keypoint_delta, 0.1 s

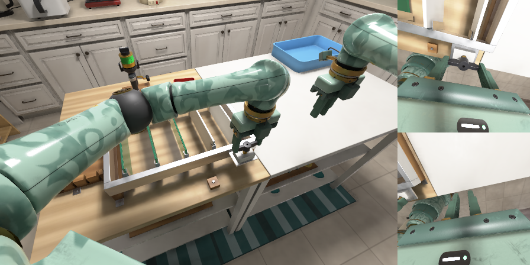R 355 365 408, 0 100 0, 94 0 35, 20. L 135 414 325, -1 100 0, 93 1 36, 67. Base. Camera 543, -1 74 67, 100 1 0

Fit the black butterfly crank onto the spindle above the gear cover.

R500500500 L500510500492500497510500505 B500500500
